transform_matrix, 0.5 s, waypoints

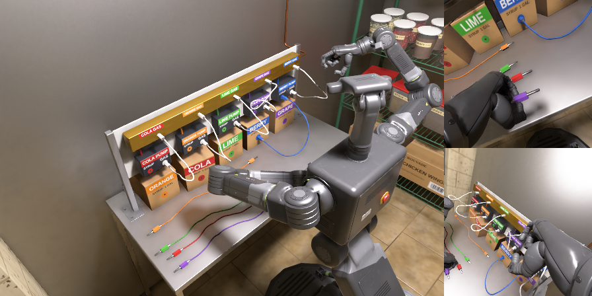R 336 -311 456, 21 42 -88, 78 47 41, 18, tips 17 24 106, 17 70 107, 6 44 74, -10 40 66, -21 39 60. L 289 -48 -4, 0 -24 -97, -100 -1 0, 6, tips 18 -30 106, 18 -60 108, 6 -43 74, -10 -40 66, -22 -39 59. Base. Camera -347 760 1103, 61 -46 -64, -64 -77 -6
right matrix: -0.586 0.783 0.208 0.336 0.775 0.467 0.425 -0.311 0.236 0.410 -0.881 0.456; gripper: 0.018; thumb: 0.017 0.024 0.106; index: 0.017 0.070 0.107; middle: 0.006 0.044 0.074; ring: -0.010 0.040 0.066; little: -0.021 0.039 0.060
left matrix: 0.014 -1.000 0.002 0.289 -0.971 -0.014 -0.239 -0.048 0.239 0.001 -0.971 -0.004; gripper: 0.006; thumb: 0.018 -0.030 0.106; index: 0.018 -0.060 0.108; middle: 0.006 -0.043 0.074; ring: -0.010 -0.040 0.066; little: -0.022 -0.039 0.059
base: 0.000 0.000 0.000

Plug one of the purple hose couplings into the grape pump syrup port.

right matrix: -0.586 0.783 0.207 0.336 0.775 0.467 0.425 -0.311 0.236 0.410 -0.881 0.456; thumb: 0.017 0.023 0.106; middle: 0.007 0.044 0.074
left matrix: 0.015 -1.000 0.002 0.289 -0.971 -0.015 -0.238 -0.047 0.238 0.002 -0.971 -0.006; gripper: 0.000; thumb: 0.020 -0.047 0.098; index: 0.021 -0.045 0.100; middle: 0.006 -0.043 0.069; ring: -0.010 -0.040 0.061; little: -0.021 -0.039 0.056
